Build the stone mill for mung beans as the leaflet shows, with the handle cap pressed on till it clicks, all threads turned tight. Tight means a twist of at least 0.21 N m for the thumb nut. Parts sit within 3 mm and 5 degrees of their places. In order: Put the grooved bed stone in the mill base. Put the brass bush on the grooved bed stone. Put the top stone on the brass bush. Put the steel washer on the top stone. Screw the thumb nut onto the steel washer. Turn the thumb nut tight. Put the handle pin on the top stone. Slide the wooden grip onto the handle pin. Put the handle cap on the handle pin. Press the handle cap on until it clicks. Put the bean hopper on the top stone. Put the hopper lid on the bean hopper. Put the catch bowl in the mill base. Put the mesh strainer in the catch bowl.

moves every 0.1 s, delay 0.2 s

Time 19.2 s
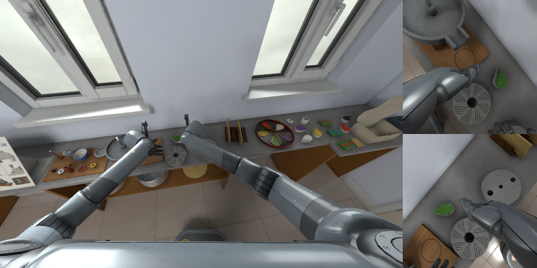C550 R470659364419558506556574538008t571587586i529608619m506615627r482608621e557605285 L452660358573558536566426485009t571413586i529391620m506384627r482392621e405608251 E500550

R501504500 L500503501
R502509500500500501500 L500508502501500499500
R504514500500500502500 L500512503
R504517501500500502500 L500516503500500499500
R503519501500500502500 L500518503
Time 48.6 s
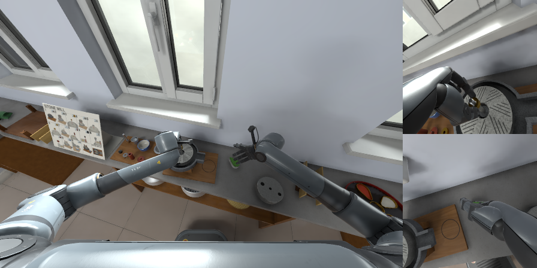C550 R541650334418556489546575548009t571587586i530610619m506616626r482609621e615596248 L474652350510599501520499402009t517472624i525438625m506455564r486457556e404600267 E500550

L500512500
L500508500
L500504500
hold
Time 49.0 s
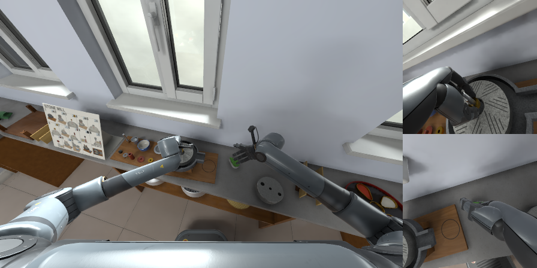C550 R541650334418556489546575548009t571587586i530610619m506616626r482609621e615596248 L474659350509600501520499402009t517472624i525438625m506455564r486457556e406602266 E500550

hold
L500500500t502492498i499508498
L500501500t501497499i500503499
Lt500501500i500499500
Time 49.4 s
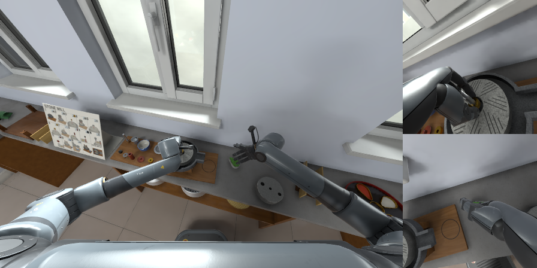C550 R541650334418556489546575548009t571587586i530610619m506616626r482609621e615596248 L474660350509600501520500402009t517472624i525438625m506455564r486457556e406603266 E500550

Lt500501500i500499500
Lt500502500i500498500
L500499500t500502500i500498500
L498496500t500506500i500494500m500500502r500501502
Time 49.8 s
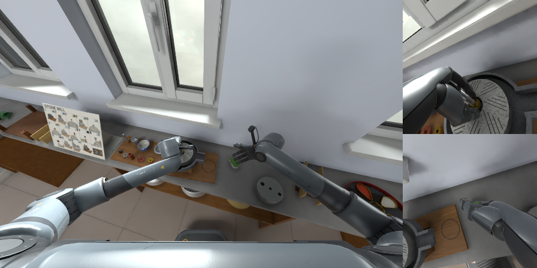C550 R541650334418556489546575548009t571587586i530610619m506616626r482609621e615596248 L474660350509600501520500402011t517473624i525436625m506455564r486457556e406603266 E500550

L496491499t500507500i501492500m500501505r500501505
L494485498t500505500m500502507r500501505e491492500
L492481498m500501507r500501506
L490479498m500500506r500501505
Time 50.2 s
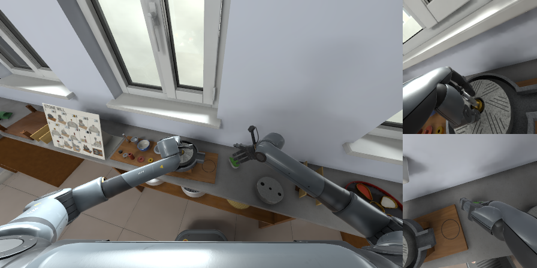C550 R541650334418556489546575548009t571587586i530610619m506616626r482609621e615596248 L473658350509600501520500402019t517478624i526431625m506455566r487458559e405602266 E500550

L490479498r500501504
L493483499
L495489499r500500501
Lm500500501r500500501
